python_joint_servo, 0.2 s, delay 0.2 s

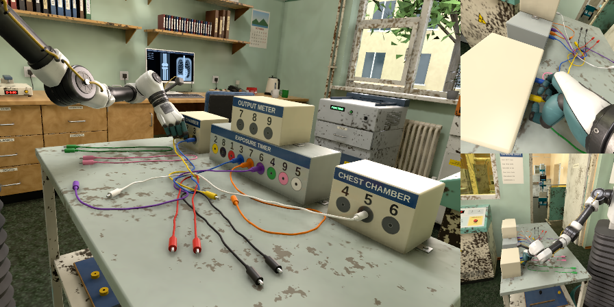R joints 34 21 54 -21 -96 137, 476 -546 839, 28 -26 -92, -79 -61 -7, 10, tips 17 29 107, 17 66 108, 7 43 74, -10 41 65, -22 39 59. Torso joints 373. Base. Camera -608 -790 1109, 96 6 -27, 9 -99 8
arm.servo_j([0.594, 0.361, 0.945, -0.368, -1.674, 2.385])
arm.gripper.move(0.010)
arm.move_thumb(0.017, 0.029, 0.107)
arm.move_index(0.017, 0.066, 0.108)
arm.move_middle(0.007, 0.043, 0.074)
arm.move_ring(-0.010, 0.041, 0.065)
arm.move_little(-0.022, 0.039, 0.059)
torso.move(0.373)
base.move(0.000, 0.000, 0.000)

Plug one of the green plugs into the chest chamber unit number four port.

arm.servo_j([0.476, 0.400, 1.274, -0.251, -1.803, 2.179])
arm.gripper.move(0.011)
arm.move_index(0.017, 0.065, 0.107)
arm.move_ring(-0.010, 0.040, 0.066)
arm.move_little(-0.021, 0.039, 0.059)
